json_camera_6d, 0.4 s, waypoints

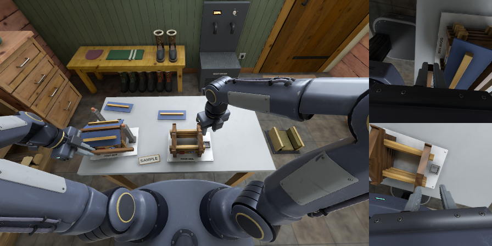R 102 31 600, 0 55 83, 92 -32 22, 37. L -386 120 594, 34 49 80, -10 -83 55, 11. Base. Camera 693, 0 -55 -83
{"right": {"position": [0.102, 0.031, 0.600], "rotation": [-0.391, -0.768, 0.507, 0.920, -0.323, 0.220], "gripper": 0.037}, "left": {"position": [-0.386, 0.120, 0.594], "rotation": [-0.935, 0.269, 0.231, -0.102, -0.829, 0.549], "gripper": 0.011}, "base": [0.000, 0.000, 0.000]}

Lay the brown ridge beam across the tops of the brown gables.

{"right": {"position": [0.137, 0.042, 0.588], "rotation": [-0.742, -0.560, 0.369, 0.671, -0.615, 0.415], "gripper": 0.030}, "left": {"position": [-0.256, 0.066, 0.578], "rotation": [-0.937, 0.240, 0.253, -0.063, -0.830, 0.555], "gripper": 0.000}, "base": [0.000, 0.000, 0.000]}
